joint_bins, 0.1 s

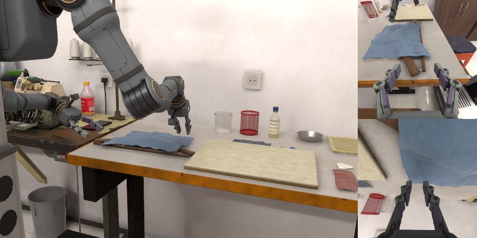R joints 0 30 93 25 -61 10, 545 -388 57, 52 -7 -85, 12 99 0, 28. L joints 16 -6 64 56 -91 78, 459 -34 47, -14 -87 -46, -99 16 0, 82. Torso joints 777. Camera -687 -624 408, 95 20 -24, 21 -98 1

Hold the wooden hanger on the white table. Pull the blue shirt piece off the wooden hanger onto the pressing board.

129 126 124 126 131 127 68 131 127 120 127 131 124 197 128
